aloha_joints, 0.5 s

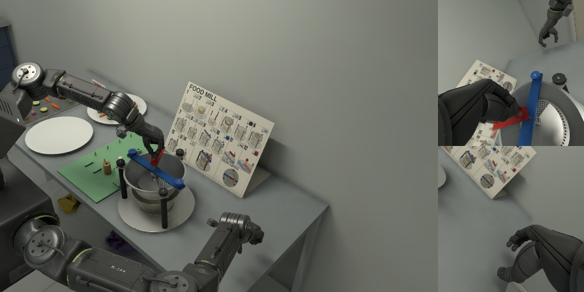R joints 116 78 -126 99 81 -43 20, 534 -419 89, 0 0 -100, 100 9 0, 40, tips 13 13 104, 20 65 105, 5 66 105, -8 34 55, -18 33 50. L joints 117 23 -104 99 90 -54 41, 520 -38 230, 0 0 -100, -77 64 0, 0, tips 13 -38 104, 20 -45 105, 4 -42 105, -8 -34 51, -18 -33 46. Torso joints 721. Base. Camera -152 -850 1063, 62 50 -60, 66 -75 5
[2.037, 0.399, -1.807, 1.731, 1.578, -0.941, 0.717, 0.00, 0.013, -0.038, 0.104, 0.020, -0.045, 0.105, 0.004, -0.042, 0.105, -0.008, -0.034, 0.051, -0.018, -0.033, 0.046, 2.018, 1.361, -2.196, 1.729, 1.419, -0.751, 0.355, 0.50, 0.013, 0.013, 0.104, 0.020, 0.065, 0.105, 0.005, 0.066, 0.105, -0.008, 0.034, 0.055, -0.018, 0.033, 0.050, 0.721, 0.000, 0.000, 0.000]

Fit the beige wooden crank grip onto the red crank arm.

[2.066, 0.598, -1.817, 1.854, 1.600, -0.958, 0.645, 0.49, 0.012, -0.013, 0.105, 0.020, -0.065, 0.105, 0.005, -0.065, 0.105, -0.008, -0.034, 0.054, -0.018, -0.032, 0.049, 2.017, 1.360, -2.196, 1.731, 1.415, -0.749, 0.359, 0.50, 0.013, 0.013, 0.104, 0.020, 0.065, 0.105, 0.005, 0.066, 0.105, -0.008, 0.034, 0.056, -0.018, 0.033, 0.050, 0.722, 0.000, 0.000, 0.000]
